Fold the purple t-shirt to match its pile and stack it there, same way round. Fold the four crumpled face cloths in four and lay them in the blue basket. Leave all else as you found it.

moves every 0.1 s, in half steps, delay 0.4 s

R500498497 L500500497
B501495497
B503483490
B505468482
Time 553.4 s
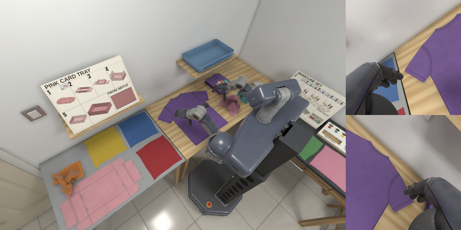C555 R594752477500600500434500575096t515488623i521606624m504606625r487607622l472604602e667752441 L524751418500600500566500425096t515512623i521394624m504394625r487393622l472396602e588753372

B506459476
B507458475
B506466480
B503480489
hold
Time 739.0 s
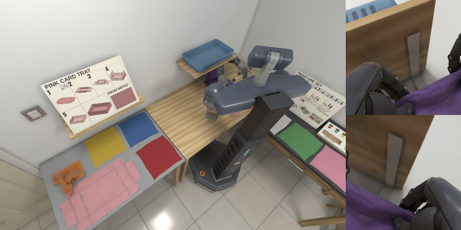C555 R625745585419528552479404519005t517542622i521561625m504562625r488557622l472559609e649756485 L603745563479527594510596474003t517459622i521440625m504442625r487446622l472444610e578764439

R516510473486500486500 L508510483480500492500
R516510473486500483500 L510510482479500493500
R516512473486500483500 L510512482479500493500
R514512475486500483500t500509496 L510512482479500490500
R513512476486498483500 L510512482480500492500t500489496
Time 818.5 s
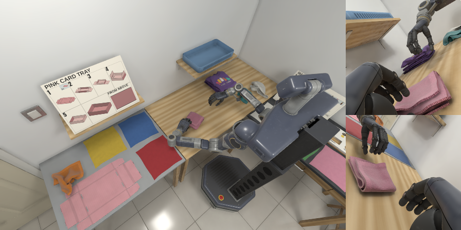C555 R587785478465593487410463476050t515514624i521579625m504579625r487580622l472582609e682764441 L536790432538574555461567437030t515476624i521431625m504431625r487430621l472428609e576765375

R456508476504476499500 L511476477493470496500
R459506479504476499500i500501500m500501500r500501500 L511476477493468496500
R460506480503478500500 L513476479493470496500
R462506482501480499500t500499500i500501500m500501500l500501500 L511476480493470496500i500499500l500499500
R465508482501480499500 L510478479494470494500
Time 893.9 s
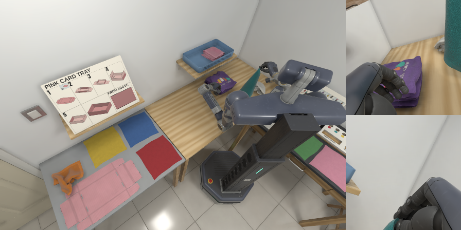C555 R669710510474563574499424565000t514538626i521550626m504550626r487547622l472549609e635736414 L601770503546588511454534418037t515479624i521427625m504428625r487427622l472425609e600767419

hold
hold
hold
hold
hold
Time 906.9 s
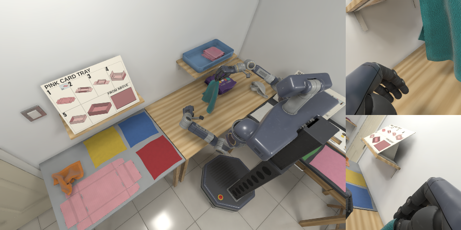C555 R583715480443581488418442495000t514539626i521550626m504550626r487547622l472549609e700723477 L543770446532588534506534406037t515479624i521427625m504428625r487427622l472425609e587767375

hold
hold
hold
hold
hold
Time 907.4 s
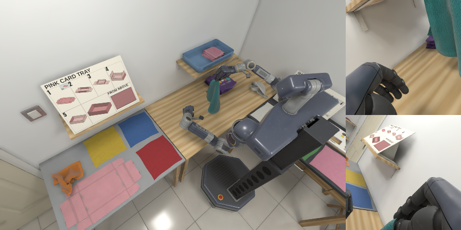C555 R583715481443581488418442495000t514539626i521550626m504550626r487547622l472549609e700723477 L542770446532588534506534406037t515479624i521427625m504428625r487427622l472425609e587767375

hold
hold
hold
hold
hold
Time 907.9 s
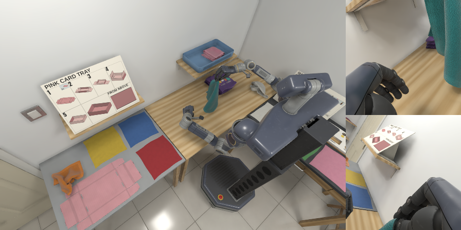C555 R583715481443581488418442495000t514539626i521550626m504550626r487547622l472549609e700723477 L542770446532588534506534406037t515479624i521427625m504428625r487427622l472425609e587767375

hold
hold
hold
hold
hold
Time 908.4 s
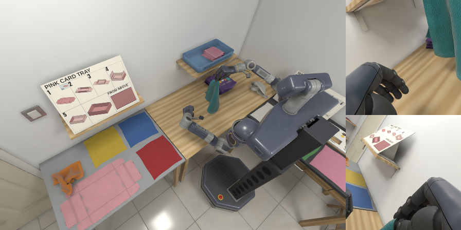C555 R583715481443581488418442495000t514539626i521550626m504550626r487547622l472549609e700723477 L542770446532588534506534406037t515479624i521427625m504428625r487427622l472425609e587767375

hold
hold
hold
hold
hold
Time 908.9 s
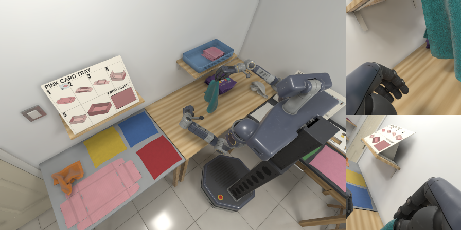C555 R583715481443581488418442495000t514539626i521550626m504550626r487547622l472549609e700723477 L542770446532588534506534406037t515479624i521427625m504428625r487427622l472425609e587767375

hold
hold
hold
hold
hold
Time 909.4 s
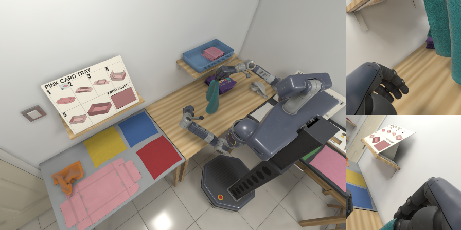C555 R583715481443581488418442495000t514539626i521550626m504550626r487547622l472549609e700723477 L542770446532588534506534406037t515479624i521427625m504428625r487427622l472425609e587767375

hold
hold
hold
hold
hold
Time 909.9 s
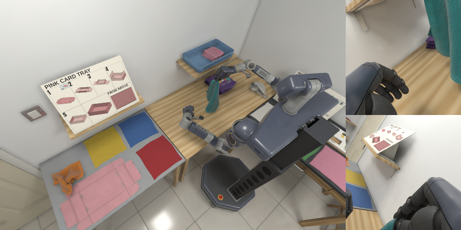C555 R583715481443581488418442495000t514539626i521550626m504550626r487547622l472549609e700723477 L542770446532588534506534406037t515479624i521427625m504428625r487427622l472425609e587767375

hold
hold
hold
hold
hold
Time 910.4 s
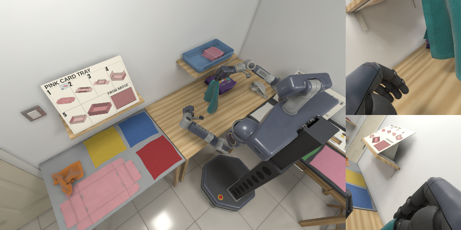C555 R583715481443581488418442495000t514539626i521550626m504550626r487547622l472549609e700723477 L542770446532588534506534406037t515479624i521427625m504428625r487427622l472425609e587767375

hold
hold
hold
hold
hold
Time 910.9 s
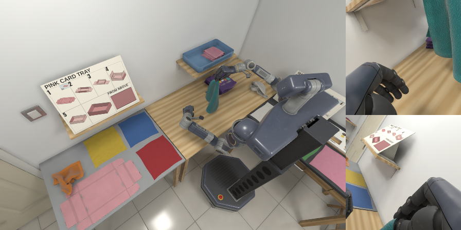C555 R583715481443581488418442495000t514539626i521550626m504550626r487547622l472549609e700723477 L542770446532588534506534406037t515479624i521427625m504428625r487427622l472425609e587767375

hold
hold
hold
hold
hold
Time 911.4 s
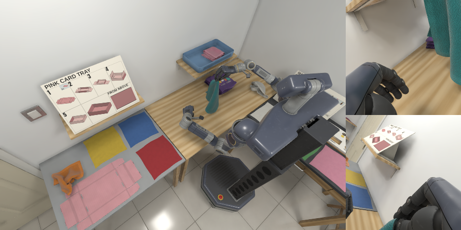C555 R583715481443581488418442495000t514539626i521550626m504550626r487547622l472549609e700723477 L542770446532588534506534406037t515479624i521427625m504428625r487427622l472425609e587767375

hold
hold
hold
hold
hold
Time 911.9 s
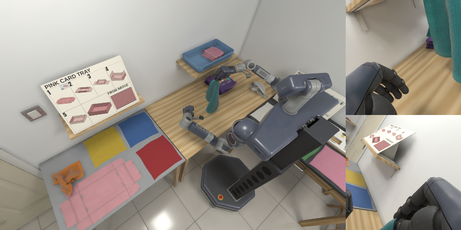C555 R583715481443581488418442495000t514539626i521550626m504550626r487547622l472549609e700723477 L542770446532588534506534406037t515479624i521427625m504428625r487427622l472425609e587767375

hold
hold
hold
R500498494500494500500 L500498500500500494500
R499498493500490500500 L500496503500498489500
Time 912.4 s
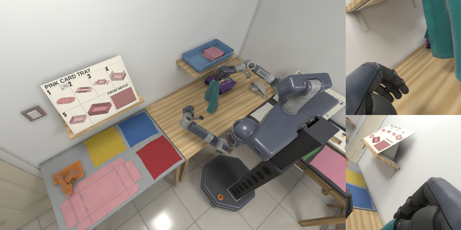C555 R583715481443581488418442495000t514539626i521550626m504550626r487547622l472549609e700723477 L542770446532588534506534406037t515479624i521427625m504428625r487427622l472425609e587767375

R499498493500488500500 L499494504500498486500
R499496493501488501500 L499492504499498484500
R497496492501486501500 L500492506499498482500
R496498490503484500500 L500492506499496479500
R497496489503482500500 L499492507499496479500
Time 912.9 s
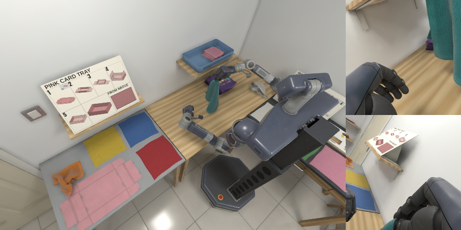C555 R583715480444581484419442490000t514539626i521550626m504550626r487547622l472549609e699724478 L543769447538586534510533406037t515479624i521427625m504428625r487427622l472425609e586766377

R497496489501480501500 L499494507499498479500
R496496490501480501500 L499492507500498477500
R496498490500480500500 L499492507499496476500
R497496489500480500500e477490508 L500492508497496475500
R497496489501480501500 L500492508499496473500
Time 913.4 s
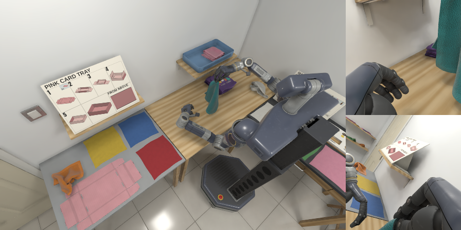C555 R582714477447581476423442475000t514539626i521550626m504550626r487547622l472549609e693725479 L543767449554577534519529406037t515479624i521427625m504428625r487427622l472425609e584765381

R497496489503478500500 L500490508500496475500
R496496487503478500500 L501492507500496475500
R496496487501478501500 L501492507499498473500
R496496487501478501500 L499492507497498475500
R497498489501480501500 L499492507499496476500i500501500
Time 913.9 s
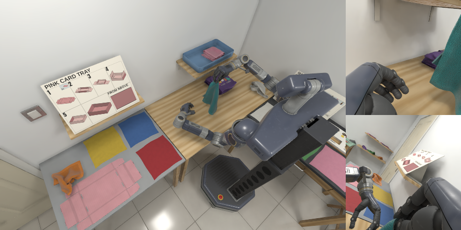C555 R581713474452581467430442459000t514539626i521550625m504550626r487547622l472549609e686723481 L543764452570562536528522407037t515479624i521427625m504428625r487427622l472425609e582763385

R497498489501480501500 L501492507499496476500
R496496490503480500500 L503492508499496476500
R496496490503482500500 L501494507500496477500
R497496489501482501500e475480506 L500494506499498479500
R497496489501482501500e476482504 L503494506499498479500
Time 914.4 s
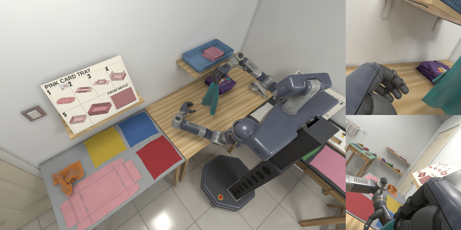C555 R580713472458581460439442447000t514539626i521550625m504550626r487547622l472549609e678721482 L543762454581545537535513407036t515479624i521428625m504428625r487427622l472425609e581761388

R497498492501484501500 L501494504499498482500
R497498492500486500500 L501494504499498484500
R499496493501488499500 L501494504500498486500
R500498492503490500500 L501496504500498486500
hold
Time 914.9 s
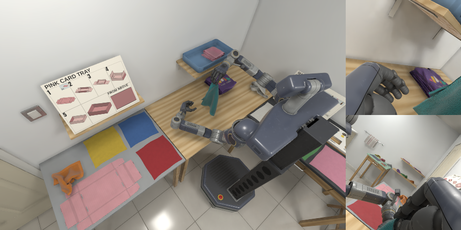C555 R579713469465581454450442436000t513539626i521550625m504550626r487547622l472549609e671717483 L544760457588527538539503408036t515479624i521428625m504428625r487427622l472425609e580760390

R500498497500498500500
R501498499
hold
hold
hold
